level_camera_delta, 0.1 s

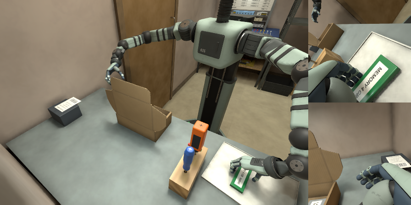R -218 425 775, 51 50 -69, -80 0 -60, 60, tips 12 3 105, 18 75 106, 4 75 105, -11 76 102. L 332 575 302, -1 100 0, 75 1 -66, 57, tips 13 -4 104, 17 -74 105, 3 -73 105, -11 -75 102. Base. Camera 1391, -1 61 79, 100 2 0

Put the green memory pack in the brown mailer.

R500500499i500500500m500500500r500500500 L501503500500500500483t500494500i500505500m500505500r500504500 B500500500
